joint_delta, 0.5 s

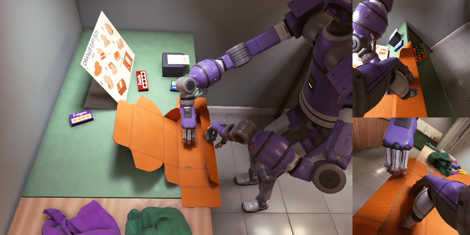R joints 67 8 -48 54 72 -70 -58, 518 30 817, -10 2 -99, 11 99 1, 83, tips 14 -3 124, 21 95 125, 3 95 123, -13 96 122. L joints 42 42 -42 110 58 -60 -43, 429 105 844, 24 6 -97, -17 99 2, 23, tips 15 -28 124, 21 -66 125, 4 -66 125, -13 -66 121. Torso joints 478. Base. Camera 729 719 1773, -13 -63 -77, -99 12 6

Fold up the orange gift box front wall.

R499494498478501499489499t501502501i500499500m501500502r500500500 L386546562611386540679536t500519500i500480500m500480500r500470499 B500500500
